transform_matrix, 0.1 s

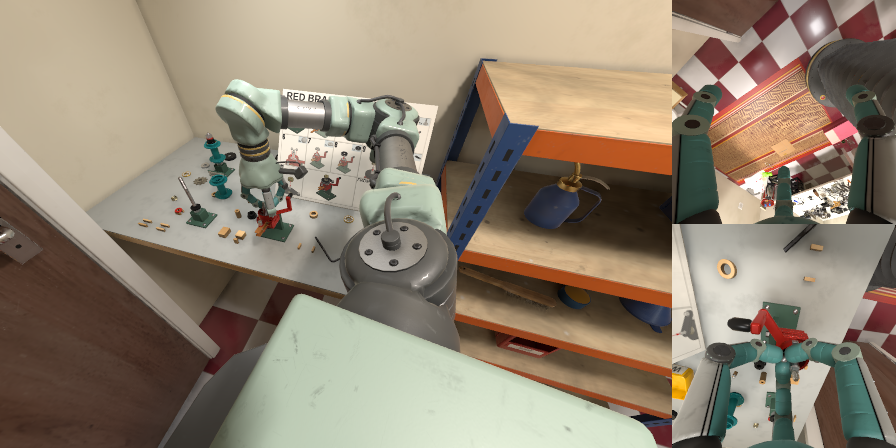R 369 -434 90, 0 0 -100, 28 96 0, 5, tips 0 -10 132, 9 5 133, -9 4 132. L 326 357 242, 0 0 -100, 0 -100 0, 142, tips 0 82 147, 71 -41 147, -71 -41 147. Base. Head -68 46. Camera 54 -75 502, 26 -65 -72, -93 -37 0
right matrix: -0.960 0.279 0.000 0.369 0.279 0.960 0.002 -0.434 0.000 0.002 -1.000 0.090; gripper: 0.005; thumb: 0.000 -0.010 0.132; index: 0.009 0.005 0.133; middle: -0.009 0.004 0.132
left matrix: 1.000 0.000 0.003 0.326 0.000 -1.000 0.003 0.357 0.003 -0.003 -1.000 0.242; gripper: 0.142; thumb: 0.000 0.082 0.147; index: 0.071 -0.041 0.147; middle: -0.071 -0.041 0.147
base: 0.000 0.000 0.000
head: -1.192 0.800

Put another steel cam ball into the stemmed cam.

right matrix: -0.960 0.279 0.000 0.369 0.279 0.960 0.002 -0.433 0.000 0.002 -1.000 0.090; gripper: 0.008; thumb: 0.000 -0.013 0.132; index: 0.011 0.006 0.133; middle: -0.011 0.006 0.132
left matrix: 1.000 -0.001 0.003 0.327 -0.001 -1.000 0.003 0.357 0.003 -0.003 -1.000 0.242
head: -1.190 0.800
